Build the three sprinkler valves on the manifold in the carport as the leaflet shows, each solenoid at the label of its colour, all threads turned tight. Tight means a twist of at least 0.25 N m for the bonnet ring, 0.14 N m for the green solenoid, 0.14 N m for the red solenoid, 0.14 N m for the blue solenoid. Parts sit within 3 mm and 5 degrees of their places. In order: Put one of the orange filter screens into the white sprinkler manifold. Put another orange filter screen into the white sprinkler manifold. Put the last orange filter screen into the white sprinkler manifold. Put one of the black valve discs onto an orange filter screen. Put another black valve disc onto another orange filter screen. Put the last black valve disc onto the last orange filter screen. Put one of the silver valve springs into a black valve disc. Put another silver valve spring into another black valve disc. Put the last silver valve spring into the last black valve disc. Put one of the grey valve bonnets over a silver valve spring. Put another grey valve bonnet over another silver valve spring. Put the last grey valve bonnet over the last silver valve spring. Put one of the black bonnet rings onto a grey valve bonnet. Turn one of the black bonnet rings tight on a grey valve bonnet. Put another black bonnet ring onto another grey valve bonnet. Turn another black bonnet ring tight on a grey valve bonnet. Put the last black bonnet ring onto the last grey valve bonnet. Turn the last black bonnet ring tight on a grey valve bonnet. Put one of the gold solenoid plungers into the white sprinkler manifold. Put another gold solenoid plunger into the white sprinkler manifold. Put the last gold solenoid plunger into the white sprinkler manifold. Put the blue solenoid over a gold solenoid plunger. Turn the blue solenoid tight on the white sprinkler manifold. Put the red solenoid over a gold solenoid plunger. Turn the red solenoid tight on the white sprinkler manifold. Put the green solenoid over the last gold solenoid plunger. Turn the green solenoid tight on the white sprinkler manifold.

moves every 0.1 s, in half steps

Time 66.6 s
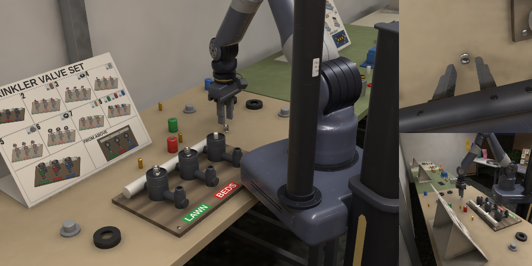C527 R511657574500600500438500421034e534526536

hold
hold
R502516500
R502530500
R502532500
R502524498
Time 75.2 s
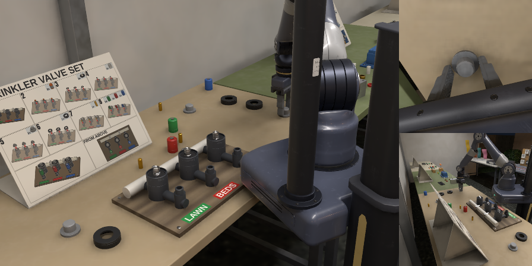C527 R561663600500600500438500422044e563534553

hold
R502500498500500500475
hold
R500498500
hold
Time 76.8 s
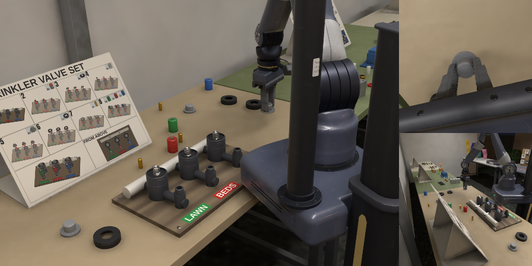C527 R543649577500600500438501422027e554520535

R435472418
R433472418
R433472418
R433472418
R433472418
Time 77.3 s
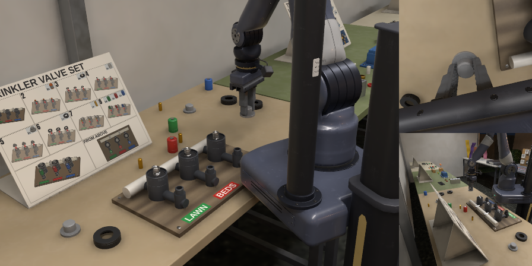C527 R525642555501600501438501422027e548512518

R434474420
R433474418
R433472418
R434474420
R442482429
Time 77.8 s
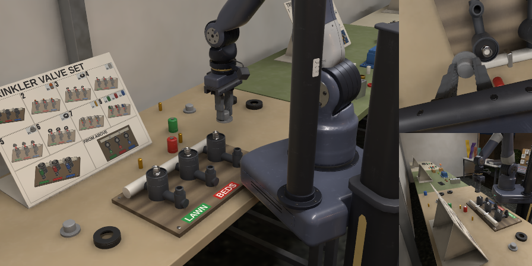C527 R508635533501600501438501422027e547508502

R457498449
R475512473
R489512491
hold
hold
hold
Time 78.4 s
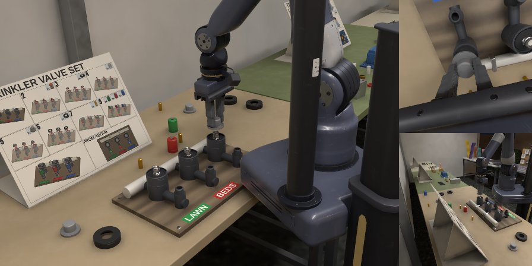C527 R503636527500600500438500422027e544508501

hold
R502510500
R502522498
R500530498
R500530500
R502522500
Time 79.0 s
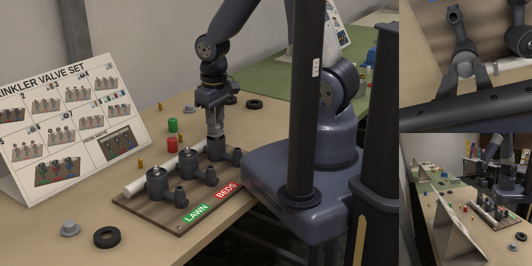C527 R503642527500600500438500422027e538510504

R502514500
R502506500
hold
hold
R502502500
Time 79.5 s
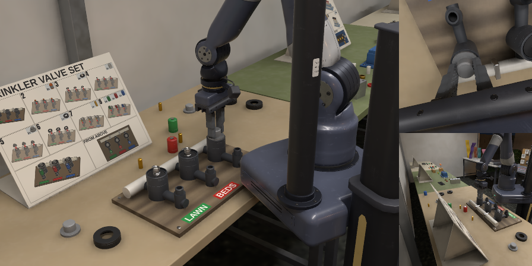C527 R503644527500600500438500422027e537511505

R502506500500500500510
R502504500500500500509
hold
hold
R500496500
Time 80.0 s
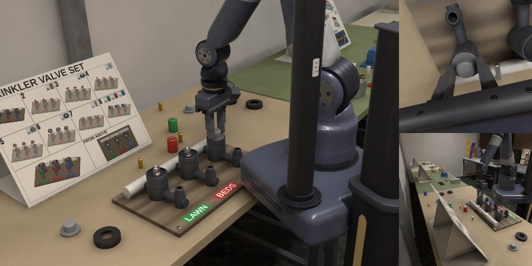C527 R503645527500600500438500422036e536511506

R500478500
R502458504
R496458534
R486472569500500500508
R480492592
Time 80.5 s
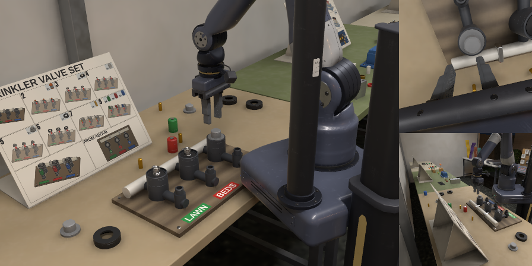C527 R501637537500600500438500422042e541510505

R478508602
R478516606
R480518602
R480520602
R478520602502500500492
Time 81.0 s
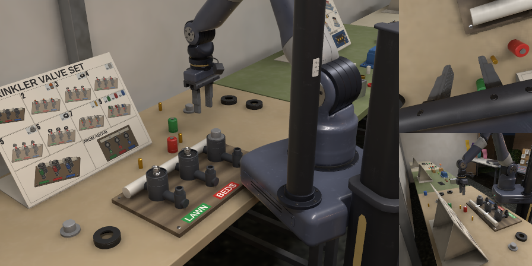C527 R494642565500600499438500422044e532519522

R478520602
R478520602
R478520602
R478518602
R478518604
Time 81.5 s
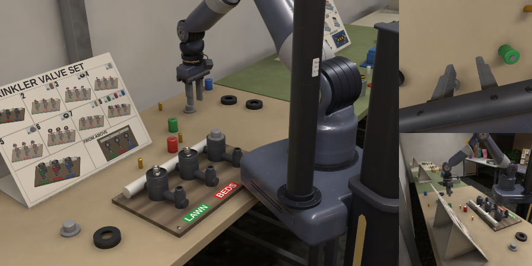C527 R487647594500600499438500422036e526533540

R478520602
R479522598
R482522589502500500508
R487524559
R495524528
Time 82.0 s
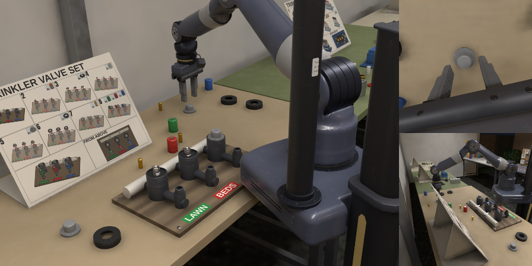C527 R481654616501600500438500421044e521552554

R499516510
hold
hold
hold
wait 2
R502510500
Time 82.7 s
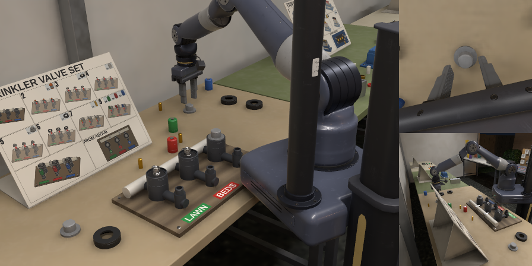C527 R481656616500600500438500421044e521554555

R500522502
R500528500
R502524500
R502520498
R502514500
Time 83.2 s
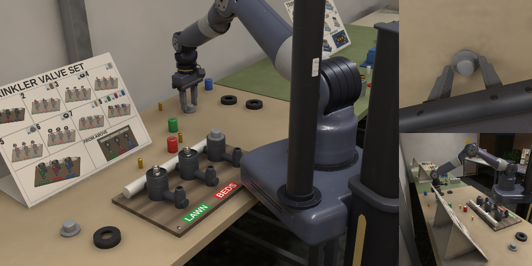C527 R481663617500600500438500422044e520559557

R500508498
R502502498
hold
R502498500500500502475
hold
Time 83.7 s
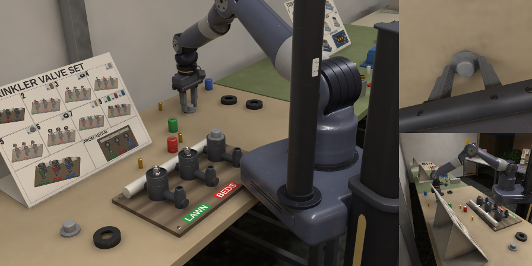C527 R481664617500600500438500422038e520559557

R502498498
hold
hold
hold
R500494498
R500478496
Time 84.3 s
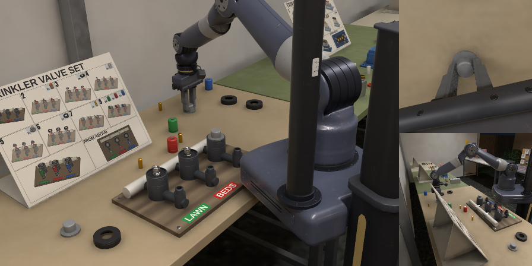C527 R481663616500600500438500421027e520559557

R501462488
R503454458
R504458426
R504464408
R503470400
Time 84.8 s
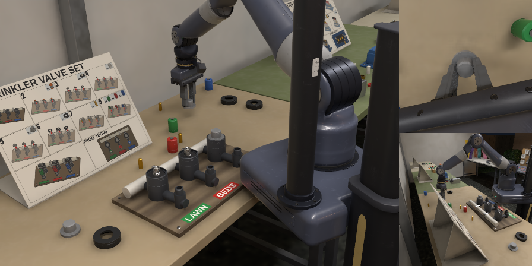C527 R481652600499600501438500422027e522544547

R501474400
R501474400
R503474398
R504476396
R504478396
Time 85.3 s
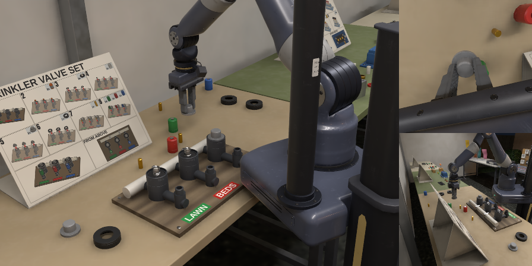C527 R482646572500600501438500422027e524528531

R503480400
R503478398
R504478396498500500500
R503480398
R503480398
